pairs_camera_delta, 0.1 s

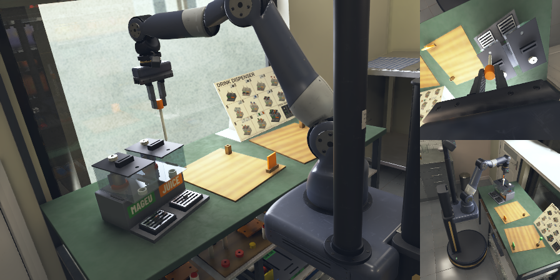R -158 -114 1054, 14 92 37, -79 33 -52, 22. Base. Camera 620, -13 -92 -37

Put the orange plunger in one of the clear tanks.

position x=+0 y=+9 z=+3 rotation rx=-0.7 ry=-0.1 rz=+0.0 grip=-22 | base forward=+0 left=+0 turn_left=+0.0
